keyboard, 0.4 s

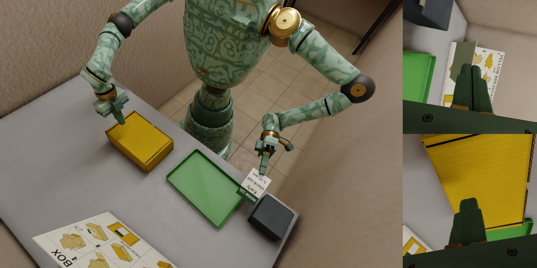R -243 714 505, 20 97 -16, 61 1 79, 0. L 288 721 320, -30 20 -93, -13 -98 -17, 0. Base. Camera 876, 8 84 54, 100 -9 0

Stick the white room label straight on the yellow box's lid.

L> a84 w43
